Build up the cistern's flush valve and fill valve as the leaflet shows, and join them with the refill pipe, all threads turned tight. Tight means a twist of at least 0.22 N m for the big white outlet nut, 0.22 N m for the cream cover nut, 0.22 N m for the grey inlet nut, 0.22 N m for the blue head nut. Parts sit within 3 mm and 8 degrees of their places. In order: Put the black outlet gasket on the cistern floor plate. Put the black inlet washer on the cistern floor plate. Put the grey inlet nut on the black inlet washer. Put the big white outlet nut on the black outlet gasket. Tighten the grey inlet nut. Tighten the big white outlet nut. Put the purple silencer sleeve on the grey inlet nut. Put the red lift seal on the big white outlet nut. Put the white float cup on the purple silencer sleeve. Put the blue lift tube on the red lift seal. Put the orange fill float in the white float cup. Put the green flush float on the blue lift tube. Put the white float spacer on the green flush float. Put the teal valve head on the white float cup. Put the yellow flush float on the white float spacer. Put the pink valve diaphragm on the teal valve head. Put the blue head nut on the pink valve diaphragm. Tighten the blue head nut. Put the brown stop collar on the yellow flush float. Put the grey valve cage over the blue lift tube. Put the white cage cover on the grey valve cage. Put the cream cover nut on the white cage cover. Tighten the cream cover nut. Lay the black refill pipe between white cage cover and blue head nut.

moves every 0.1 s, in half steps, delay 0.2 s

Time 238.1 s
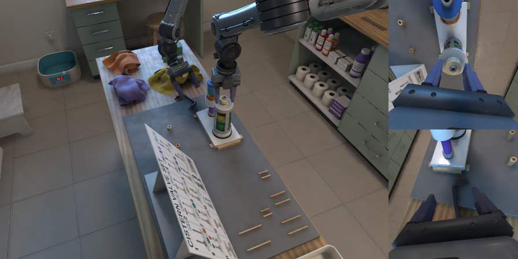C547 R493713509545571445423499436083e499598576 L526679454500600500598500520047e546566397

L500500500500394500500
L501500502500392500500
L500500500500392500500
L500500500500394500500e507520491
L500500500500394500500
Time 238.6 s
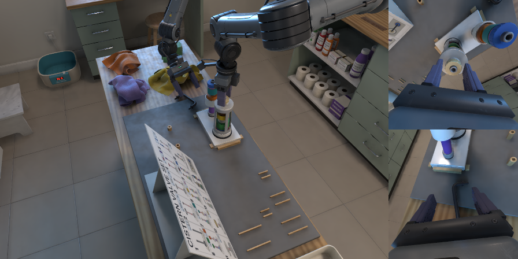C547 R493713509545571445423499436083e499598576 L526679454500600500533500595047e548574393

L500500500499394498500
L500500500499392498500
L500500500498392501500e502512499
L502500499498394501500e498494501
L500500500500394500500
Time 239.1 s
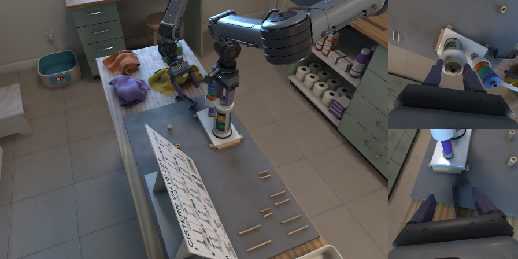C547 R493713509545571445423499436083e499598576 L526678454500600500435500576047e550580391

L500500500500394500500e500500500
L501502502500394500500e497490502
L498500501500392500500
L500500500500392500500e500500500
L502500499500402500500e498492501
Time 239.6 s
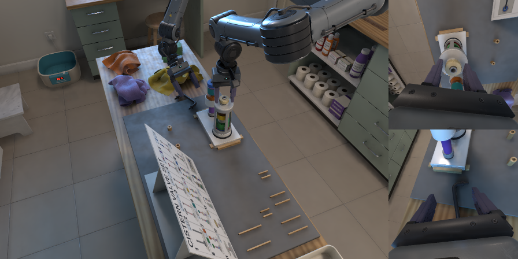C547 R493713509545571445423499436083e499598576 L526679454500600500401500484047e550580391

L500500500500440500500
hold
L500500500500496500500
hold
hold
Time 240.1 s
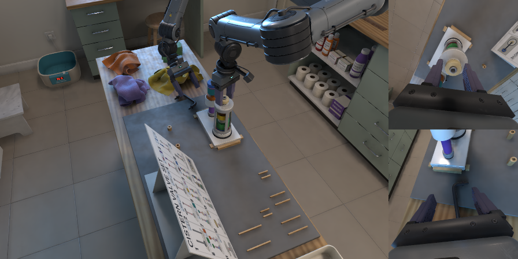C547 R493713509545571445423500436083e499598576 L526679454500600500426500432047e550580391

L500500500500502500479
hold
hold
hold
hold
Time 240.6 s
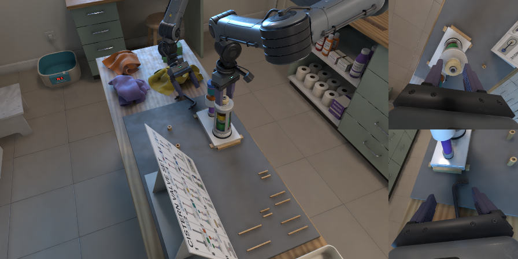C547 R493713509545571445423499436083e499598576 L526679454500600500426500432047e550580391

hold
L500500500500504500500
L500500500500524500500
L500500500500550500500
L500500500500578500500
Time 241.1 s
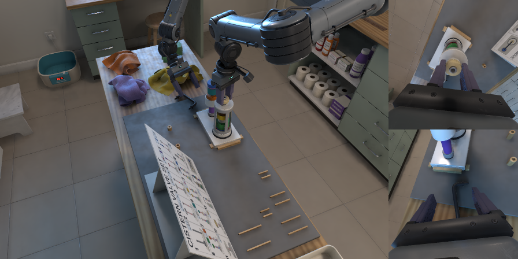C547 R493713509545571445423499436083e499598576 L526679454500600500424500435035e550580391

L500500500500596500500e492472507
L500500500500604500500
L500500500500604500500
L500500500500604500500
L500500500500606500500e491472512
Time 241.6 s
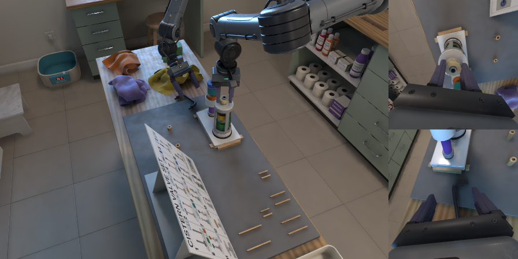C547 R493713509545571445423499436083e499598576 L526679454500600500401500513035e549575393

L502500499500606500500
L502500499500606500500
L502500499500604500500e493474516
L502500499500604500500
L502500499500606500500
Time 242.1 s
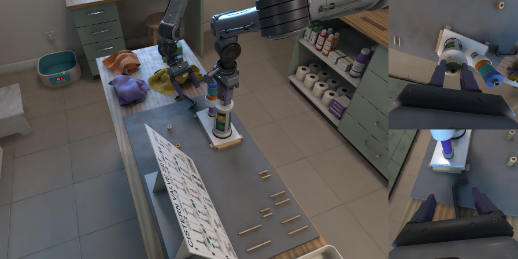C547 R493713509545571445423499436083e499598576 L526679454500600500459500591035e547569396

L502500499500606500500e492472519
L502500499500604500500e497486507
L502500499500604500500
L502500499500606500500e501504497
L502500499500606500500
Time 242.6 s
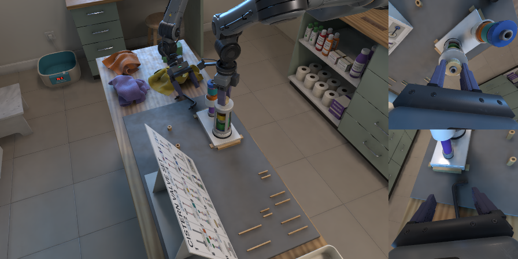C547 R493713509545571445423500436083e499598576 L526679454500600500555500583035e545562400

L501500497500606500500e499500503
L501500497500606500500e499500503
L501500497500604500500e500504500
L501500497500604500500e499502503
L501500497500606500500
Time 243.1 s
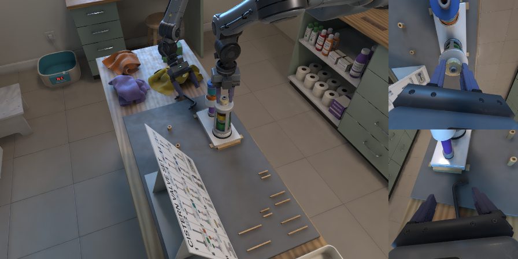C547 R493713509545571445423500436083e499598576 L526679454500600500600500497035e545562400

L501500497498602501500
L501500497500582500500
L499500498500560500500
L499500498500532500500
L499500498500510500500
